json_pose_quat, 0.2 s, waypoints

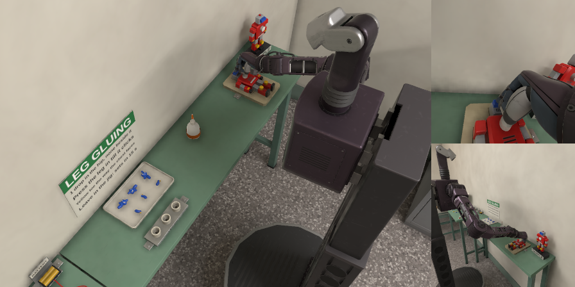R 474 -432 54, 48 16 -86, 75 -58 31, 0, tips 18 37 68, 15 39 104, 5 37 62, -8 33 56, -19 33 50. Base. Camera -13 645 1228, 27 -51 -81, -88 -47 0
{"arm": {"position": [0.474, -0.432, 0.054], "rotation": [0.043, 0.851, 0.455, 0.261], "gripper": 0.000, "thumb": [0.018, 0.037, 0.068], "index": [0.015, 0.039, 0.104], "middle": [0.005, 0.037, 0.062], "ring": [-0.008, 0.033, 0.056], "little": [-0.019, 0.033, 0.050]}, "base": [0.000, 0.000, 0.000]}

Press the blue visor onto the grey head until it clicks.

{"arm": {"position": [0.473, -0.432, 0.042], "rotation": [0.043, 0.851, 0.454, 0.259], "index": [0.015, 0.041, 0.104]}}
